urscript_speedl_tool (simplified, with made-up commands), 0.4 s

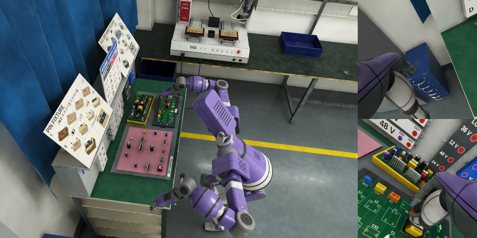R -22 1376 1438, 0 100 0, -99 0 12, 12, tips 15 33 124, 24 59 126, 6 60 125, -10 43 56. L -7 1283 572, 0 100 0, 98 0 19, 96, tips 15 12 123, 21 -106 124, 4 -106 125, -13 -107 122. Base. Camera 1480, 4 73 68, 100 -6 0

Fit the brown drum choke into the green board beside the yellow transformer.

right: speedl(in_tool([-0.185, -0.012, 0.054, 0.00, 0.00, 0.00]), a=5)
right: rq_move(255)
right: set_thumb([0.000, 0.000, 0.000])
right: set_index([0.000, 0.000, 0.000])
right: set_middle([0.000, 0.000, 0.000])
right: set_ring([0.000, 0.000, 0.000])
left: speedl(in_tool([0.000, 0.000, 0.000, 0.00, 0.00, 0.00]), a=5)
left: rq_move(0)
left: set_thumb([0.000, 0.000, 0.000])
left: set_index([0.000, 0.000, 0.000])
left: set_middle([0.000, 0.000, 0.000])
left: set_ring([0.000, 0.000, 0.000])
set_base([0.000, 0.000, 0.000])
